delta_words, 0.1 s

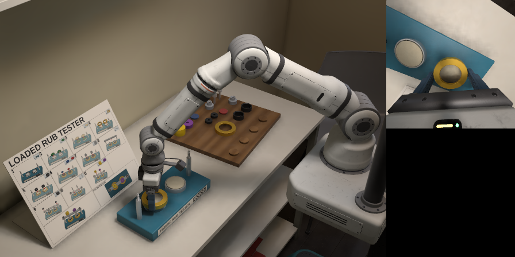R -114 1128 1194, 0 100 0, -10 0 -100, 82. Base. Camera 1203, 0 58 81, 100 -1 0

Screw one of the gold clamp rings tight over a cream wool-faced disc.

R down 5 tipaway 0 close 6 B500500500
